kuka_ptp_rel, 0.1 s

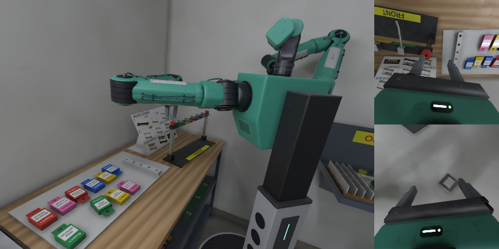R joints 155 34 -121 138 -69 114 -94, 362 -284 552, 25 -78 -58, 25 63 -74, 110. L joints 71 90 -66 134 90 -93 83, 382 418 318, 4 3 -100, -64 76 0, 60. Torso joints 793. Base. Camera -608 605 608, 91 -27 -31, -25 -96 9

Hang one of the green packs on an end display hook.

R: PTP_REL {A1 -0.04, A2 0.01, A3 -0.04, A4 -0.03, A5 -0.07, A6 -0.01, A7 -0.04}
L: PTP_REL {A1 -1.13, A2 4.38, A3 -1.31, A4 0.74, A5 -0.76, A6 3.09, A7 -3.18}
L: GRIP(61.9)
